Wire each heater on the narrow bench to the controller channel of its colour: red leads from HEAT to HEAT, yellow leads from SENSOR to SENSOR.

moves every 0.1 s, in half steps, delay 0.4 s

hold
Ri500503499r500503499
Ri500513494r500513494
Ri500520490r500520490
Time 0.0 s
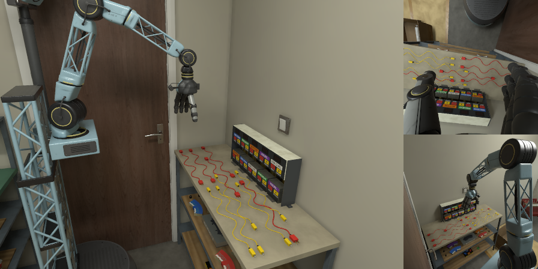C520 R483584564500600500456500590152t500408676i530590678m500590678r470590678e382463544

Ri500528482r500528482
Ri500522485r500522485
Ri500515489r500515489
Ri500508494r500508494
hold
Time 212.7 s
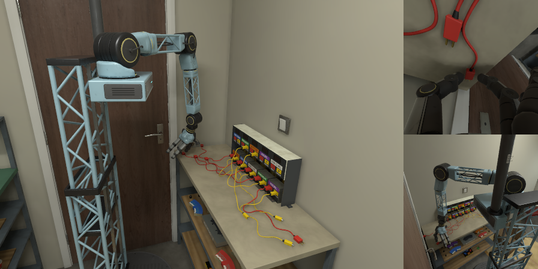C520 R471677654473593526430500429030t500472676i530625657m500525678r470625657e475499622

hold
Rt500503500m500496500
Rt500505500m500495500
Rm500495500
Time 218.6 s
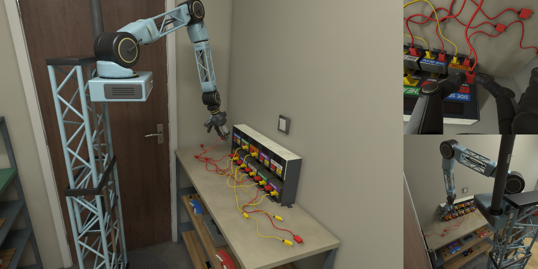C520 R537637622532593518452500587015t500478675i530626656m500517677r470626656e485461606

R502500501
hold
hold
hold
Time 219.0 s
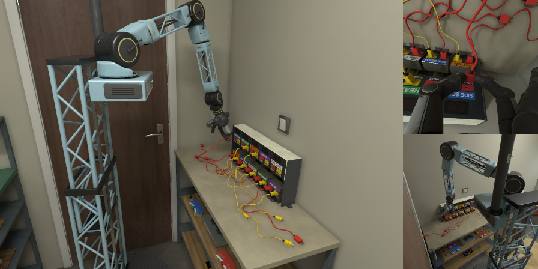C520 R541638623533593517456500590015t500478675i530626656m500517677r470626656e486463606

R508500502500502500500
R517500507
R519500508
R519500508
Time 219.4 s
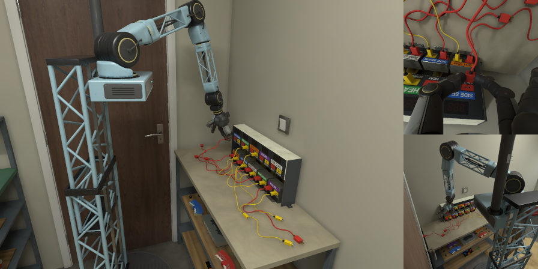C520 R542638623534593517456500590015t500478675i530626656m500517677r470626656e486463606

R519500508
R520500506
R521502507
R520502506
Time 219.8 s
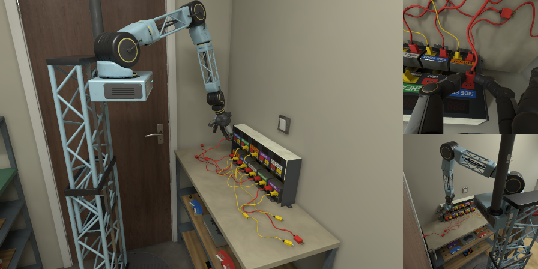C520 R545638625534593516457500590015t500478675i530626656m500517677r470626656e487464605

R523502508
R525504509
R525504509
R528504508
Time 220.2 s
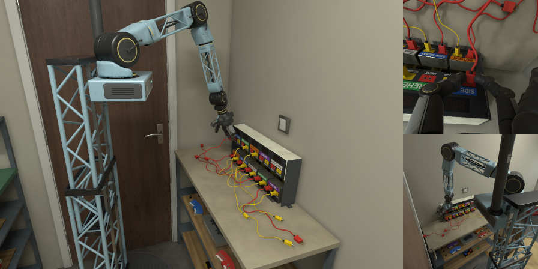C520 R548638626533593516456500590015t500478675i530626656m500517677r470626656e489464604

hold
R520504506
hold
hold
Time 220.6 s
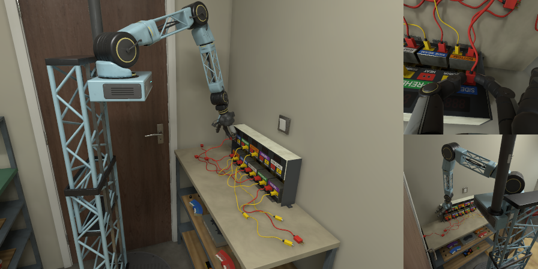C520 R551638627533593516457500590015t500479675i530626656m500517677r470626656e491466603

R512504504
R504502500
R500502500
R495502497
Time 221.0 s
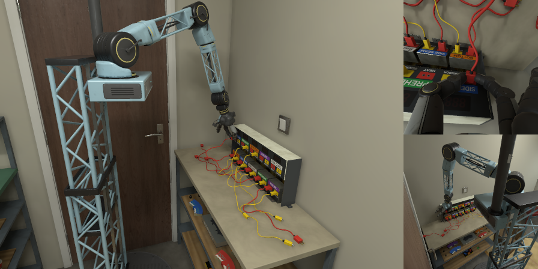C520 R551638627533593516457500590015t500479674i530626656m500517677r470626656e491465603

R495502497
R494502494
hold
hold
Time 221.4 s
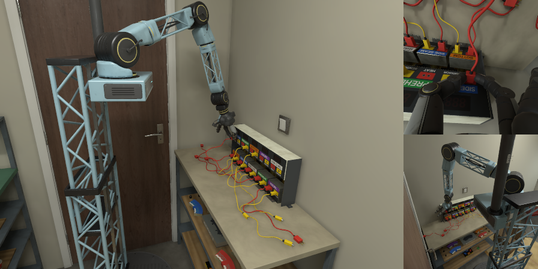C520 R551638626534593516457500590015t500479675i530626656m500517677r470626656e490465604

Rt500490500m500508500
Rt500485499m500507499
Rt500486499
Rt500491500i500501499m500508499
Rt500501501m500503501
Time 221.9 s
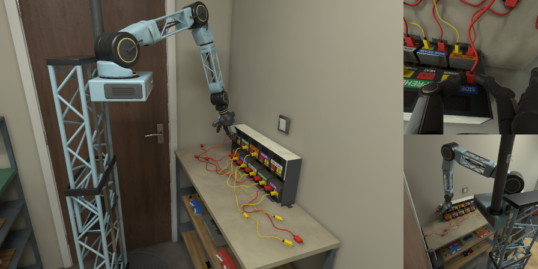C520 R550638626534593517457500590016t500478675i530626656m500518677r470626656e490465604

Rt500505501m500500501
Rt500505502
Rt500503501m500498501
hold
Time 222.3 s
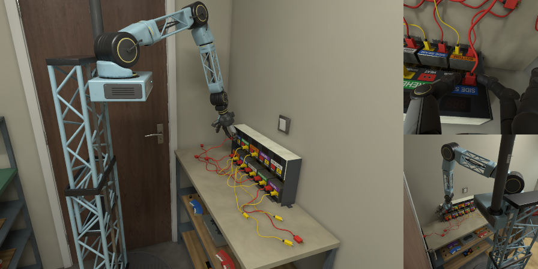C520 R550638626534593516457500590037t500466674i530626655m500527676r470626656e490465604

hold
hold
R494490494t500501500i500498502m500498500r500499501
R489482487t500504500m500497500
R486474470500506500500m500497500
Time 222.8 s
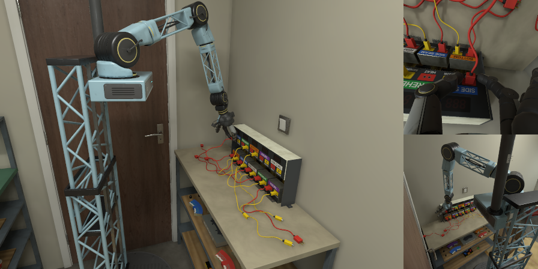C520 R550638626534593516457500590031t500471676i530626655m500525678r470626656e490465604

R490472451500512500500t500504500
R494472431500514500500m500495499r500499501
R499476411500514500500t500509497i500495504m500484494r500496503
R506480395500512500500t500501500i500500499m500501500r500499500
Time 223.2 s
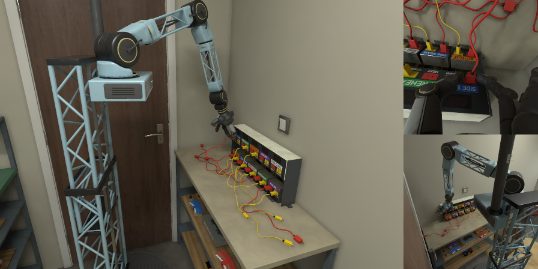C520 R548636624534593516457500590027t500473676i530625657m500523678r470625656e489463604

R510484383499512502500i500501499m500504501r500501499
R514488379499514502500
R517494378500514500500e550488440
R519498379500514500500e553494438
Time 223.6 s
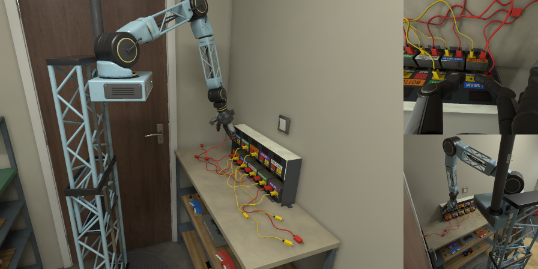C520 R547630608536593513466500594012t500478675i530622659m500514675r470623659e489456600

R522502378499514502500e553498435
R523504379497514501500e553504433
R525506380498514499500e553506431
R527508381500514500500e553510426
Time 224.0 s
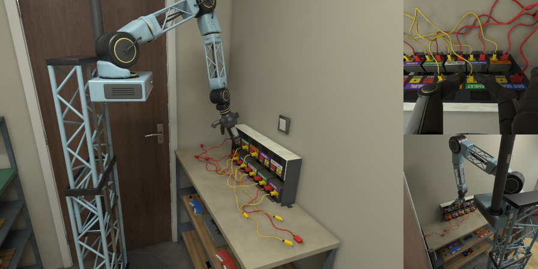C520 R551628578537593509477499597021t500477675i530625657m500521678r470625657e502452585

R525514380500514500500e552514423
R524516382500514500500e551518421
R526518383500514500500
R529518382500514500500
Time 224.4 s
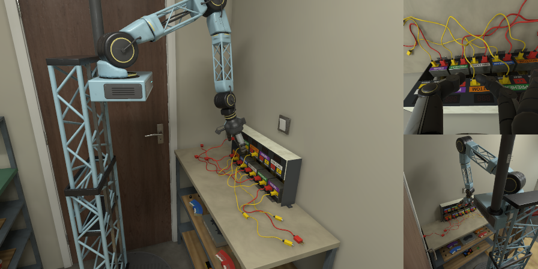C520 R556629555537593505486500599021t500477675i530625657m500521678r470625657e510452574

R530520383500514500500
R528524383500512500500
R530526384500512500500
R530528384500514500500
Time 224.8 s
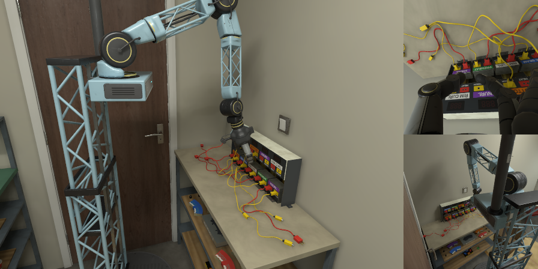C520 R562633530537593502497500600021t500477675i530625657m500521678r470625657e522456556

R531530385500514500500
R532532388498514499500
R531536390498514499500
R531540390500514500500
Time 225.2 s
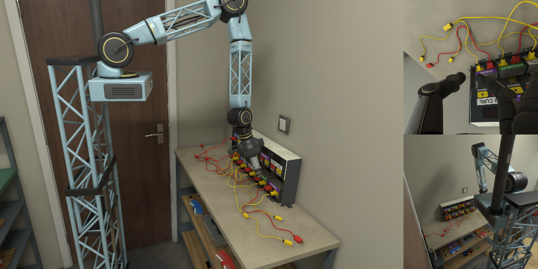C520 R570639501537593498508500600021t500477675i530625657m500521678r470625657e532463530

R531544390500514500500
R532550392500514500500
R530552400500514500500
R526550417499512497500
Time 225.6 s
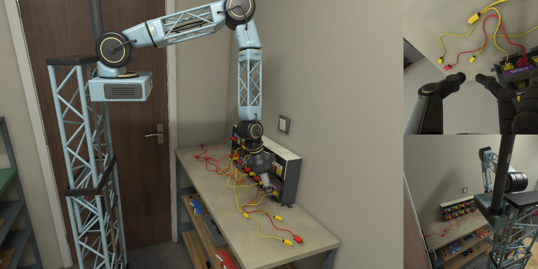C520 R577647477536593493518500598021t500477675i530625657m500521678r470625657e536472510

R521544434499512497500
R515540454500514500500
R511534467500514500500
R506528480498512499500
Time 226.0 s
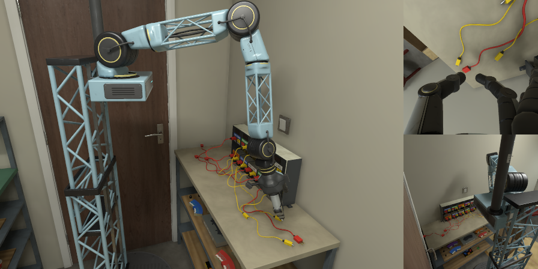C520 R584658455535593490528500596021t500477675i530625657m500521678r470625657e537484491

R504522488498508499500
R503516495
R502510496501502498500
R501508498
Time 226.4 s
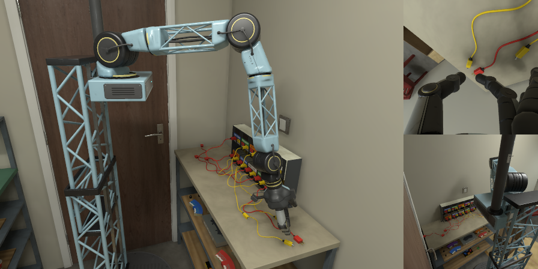C520 R587665447534593487537500593021t500476675i530625657m500521678r470625657e537491485

R500506500500500500500
R499502502
hold
hold
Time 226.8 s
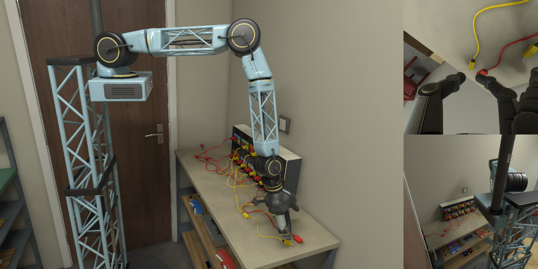C520 R587668446534593486540500592021t500476675i530625657m500521678r470625657e538495485

hold
R501514503
R503528504
R503534504
R501532503
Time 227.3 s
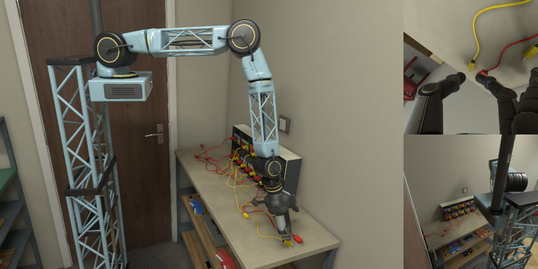C520 R587669446534593486539500592021t500476675i530625657m500521678r470625657e538496485

R499528502500502500500
R500520500
R500514500
R500508500
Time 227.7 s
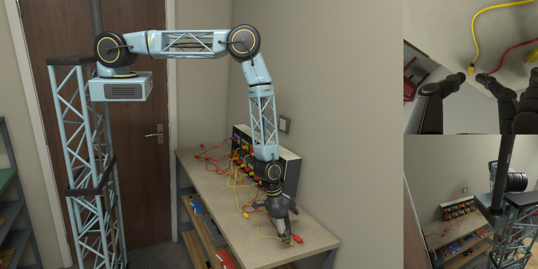C520 R588675447534593486539500592021t500476675i530625657m500521678r470625657e538502486

hold
hold
hold
Rt500503501m500497501
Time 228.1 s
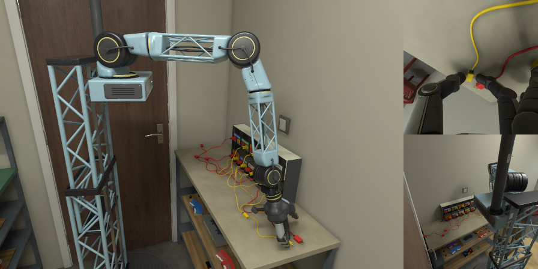C520 R588679447534593485540500592021t500476675i530625656m500521678r470625657e538506486

Rt500504500m500496500
Rm500495500
Rt500505500m500495500
Rt500505500m500496500
hold
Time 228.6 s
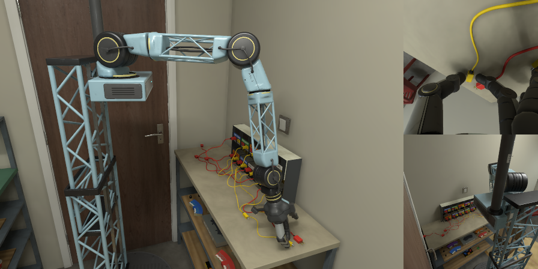C520 R588679447534593485540500592019t500477676i530626656m500520678r470625657e538506485

Rt500506498i500497503m500490496r500498502
Rt500515493i500493506m500476488r500494505
Rt500522489m500465481r500493506
Ri500493506m500468483r500493506
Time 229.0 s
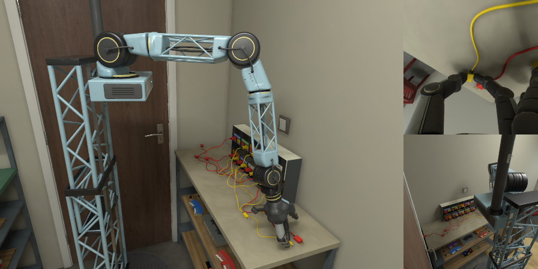C520 R587679447534593485540500592012t500481676i530626656m500516678r470625657e538506486

Rt500522489i500493506m500466481r500492506
Ri500493506r500492506
R498504499t500523488i500493506m500465480r500492506
Ri500492506r500492505
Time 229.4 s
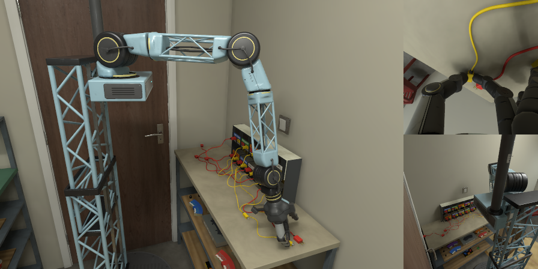C520 R588679447534593486540499592007t500482675i530624657m500513677r470619662e538506485

hold
hold
Ri500492506r500495503
Ri500505495r500513491
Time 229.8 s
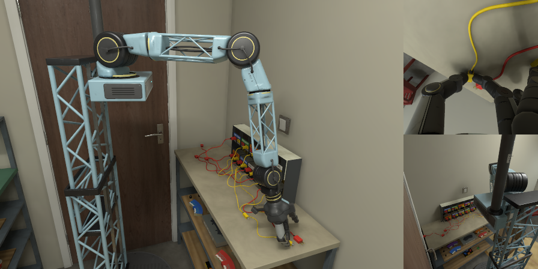C520 R588679447534593487540498592007t500483675i530623658m500513677r470611668e538505484

Ri500507494r500514490
Ri500507494r500514490
R500504500t500522489r500512490
Ri500498502r500509492
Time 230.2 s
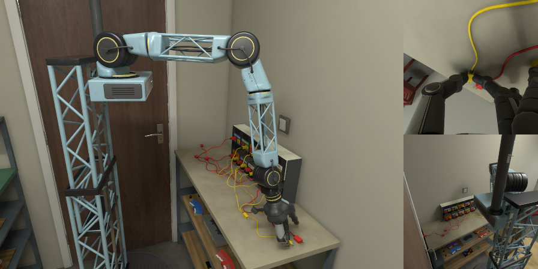C520 R588679447535593487540498592007t500483675i530622659m500513677r470605672e538505483

hold
hold
hold
hold
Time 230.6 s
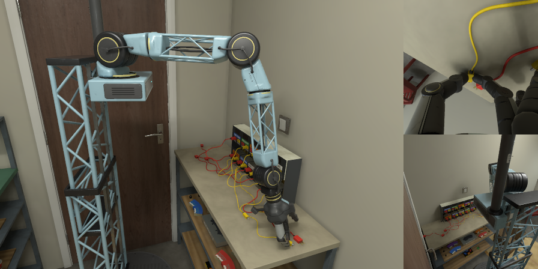C520 R588679447534593486540499592007t500483675i530629652m500513677r470620661e538506485

hold
R500496500
R499486502
R498472508498494499500
R496460516498488499500
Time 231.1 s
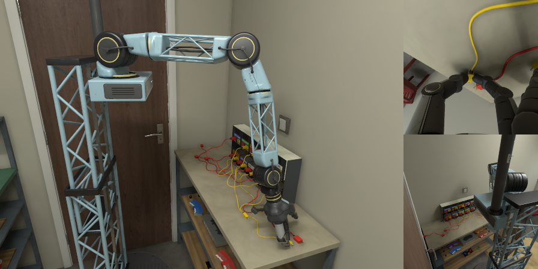C520 R588679447534593485540500592007t500483675i530628654m500513677r470626655e538506486

R493450530500484500500
R492442541500480500500
R488438557500478500500e496430520
R482438572501476503500e496430534
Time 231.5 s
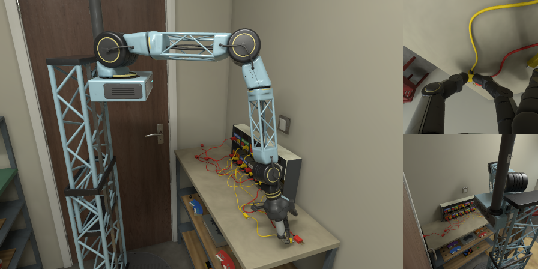C520 R587674449535593486536500593007t500483675i530627655m500513677r470626655e539501488

R479436586501476503500e496432554
R475436595500478500500e494432567
R473440603500478500500e491434577
R471446607502478501500
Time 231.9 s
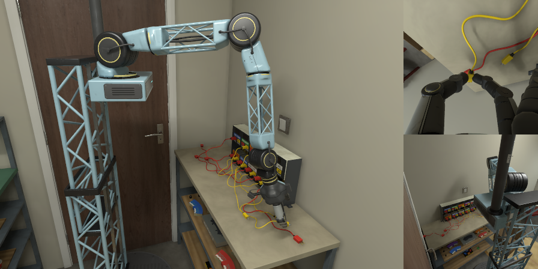C520 R585662458537593491523500597007t500483675i530627655m500513677r470626655e538490491

R470452608502478501500
R470456608500478500500
R471462611500478500500
R470466613499478502500
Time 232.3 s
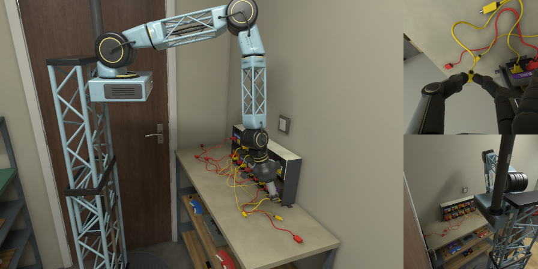C520 R578647483538593499504500600007t500483675i530627655m500513677r470626655e536472511

R471472614499478502500
R476478614502478501500
R484486603502478501500
R494496583500478500500
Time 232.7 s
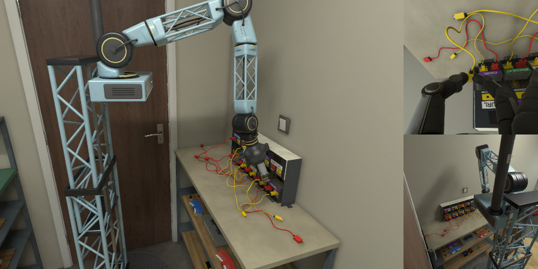C520 R571639507537593505487500599007t500483675i530627655m500513677r470626655e532463530

R508504561500476500500
R515508544502478501500
R517508527502484501500
R517508516502490501500
